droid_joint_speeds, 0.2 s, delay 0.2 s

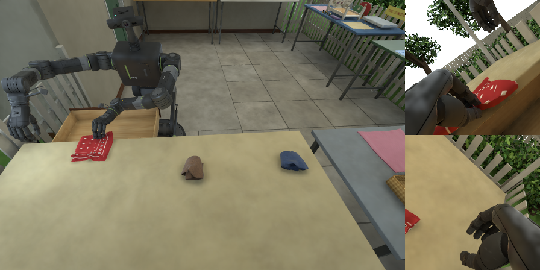R joints 112 52 -85 76 84 -63 13, 675 -329 266, 8 2 -100, 97 21 9, 30, tips 15 25 125, 21 69 126, 4 69 125, -12 70 122, -28 72 109. L joints 96 -1 -110 100 -4 -87 108, 549 -153 137, 69 -18 -70, -68 18 -71, 0, tips 15 -39 126, 21 -53 126, 4 -53 126, -12 -47 122, -28 -49 109. Torso joints 153. Base. Camera 1242 434 902, -69 -1 -72, -3 100 2

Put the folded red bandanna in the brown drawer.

[0.00, 0.00, 0.00, 0.01, 0.00, 0.00, 0.00, 0.69, 0.000, 0.000, 0.000, 0.000, 0.000, 0.000, 0.000, 0.000, 0.000, 0.000, 0.000, 0.000, 0.000, 0.000, 0.000, 0.39, 0.11, 0.50, 0.17, 1.07, 0.27, -0.54, 1.00, 0.000, 0.000, 0.000, 0.000, 0.000, 0.000, 0.000, 0.000, 0.000, 0.000, 0.000, 0.000, 0.000, 0.000, 0.000, 0.002, 0.000, 0.000, 0.00]
